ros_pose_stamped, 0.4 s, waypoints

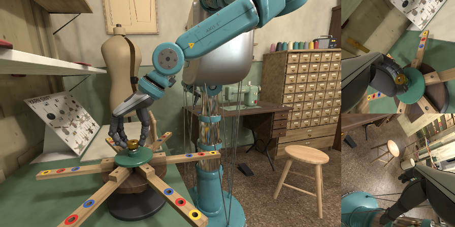R 2 -254 79, 3 28 -96, -100 -4 -4, 96, tips 15 -12 123, 21 106 124, 4 106 125. L 314 515 164, 0 0 -100, -100 1 0, 26, tips 15 -26 124, 25 -67 126, 7 -68 125. Base. Camera 204 900 329, 2 -97 -24, -100 -1 -5
right_pose: {position: {x: 0.0017, y: -0.2540, z: 0.0793}, orientation: {x: -0.715, y: 0.685, z: 0.089, w: 0.112}}
right_gripper: {position: 0.0960}
right_thumb: {thumb_x: 0.0151, thumb_y: -0.0120, thumb_z: 0.1231}
right_index: {index_x: 0.0212, index_y: 0.1056, index_z: 0.1243}
right_middle: {middle_x: 0.0041, middle_y: 0.1063, middle_z: 0.1253}
left_pose: {position: {x: 0.3143, y: 0.5152, z: 0.1644}, orientation: {x: 0.702, y: -0.712, z: -0.002, w: 0.000}}
left_gripper: {position: 0.0265}
left_thumb: {thumb_x: 0.0153, thumb_y: -0.0260, thumb_z: 0.1244}
left_index: {index_x: 0.0248, index_y: -0.0666, index_z: 0.1258}
left_middle: {middle_x: 0.0069, middle_y: -0.0684, middle_z: 0.1253}
base: {forward: 0.0000, left: 0.0000, turn_left: 0.000}

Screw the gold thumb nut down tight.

right_pose: {position: {x: 0.0016, y: -0.2541, z: 0.0793}, orientation: {x: -0.715, y: 0.685, z: 0.089, w: 0.112}}
right_thumb: {thumb_x: 0.0150, thumb_y: -0.0120, thumb_z: 0.1231}
left_pose: {position: {x: 0.3141, y: 0.5156, z: 0.1646}, orientation: {x: 0.873, y: -0.488, z: -0.003, w: 0.000}}
left_gripper: {position: 0.0396}
left_thumb: {thumb_x: 0.0153, thumb_y: -0.0199, thumb_z: 0.1244}
left_index: {index_x: 0.0238, index_y: -0.0740, index_z: 0.1259}
left_middle: {middle_x: 0.0069, middle_y: -0.0752, middle_z: 0.1253}
base: {forward: 0.0000, left: 0.0001, turn_left: 0.000}
